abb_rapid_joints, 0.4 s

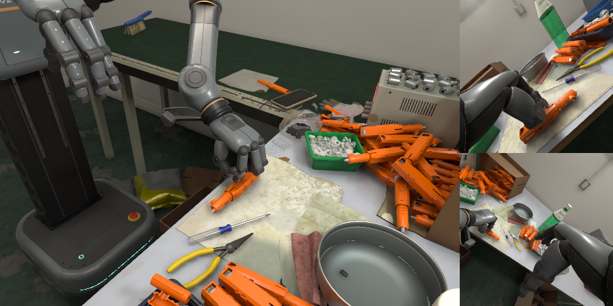R joints 59 65 -31 124 64 -98 60, 559 -175 1036, 0 0 -100, 100 0 0, 96, tips 17 -13 122, 29 106 124, 6 107 125, -18 107 121. L joints 93 41 -117 89 16 -38 116, 712 22 789, 33 -6 -94, -92 18 -34, 0, tips 35 -45 86, 22 -27 112, 6 -44 75, -13 -40 67. Torso joints 520. Camera 956 -388 1192, -46 67 -57, 82 58 2
T_ROB_R: MoveAbsJ [59.4,65.1,-30.7,123.6,64.4,-97.8,59.7], vmax, fine, tool0;
T_ROB_R: g_MoveTo 96.0;
T_ROB_R: Set_thumb [16.8,-12.7,121.9];
T_ROB_R: Set_index [29.1,105.9,123.5];
T_ROB_R: Set_middle [5.6,107.0,124.6];
T_ROB_R: Set_ring [-18.0,106.8,121.1];
T_ROB_L: MoveAbsJ [92.6,41.3,-117.5,88.7,16.5,-37.7,116.1], vmax, fine, tool0;
T_ROB_L: g_MoveTo 0.0;
T_ROB_L: Set_thumb [35.0,-44.5,85.5];
T_ROB_L: Set_index [21.9,-27.4,112.2];
T_ROB_L: Set_middle [5.6,-43.5,75.1];
T_ROB_L: Set_ring [-13.1,-40.5,67.0];
Set_torso [520.0];

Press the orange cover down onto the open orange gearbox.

T_ROB_L: MoveAbsJ [91.9,41.0,-117.3,88.2,15.9,-37.5,116.3], vmax, fine, tool0;
T_ROB_L: Set_thumb [28.9,-38.0,80.7];
T_ROB_L: Set_index [23.0,-46.1,123.0];
T_ROB_L: Set_middle [5.6,-43.5,74.5];
T_ROB_L: Set_ring [-13.0,-40.5,66.8];
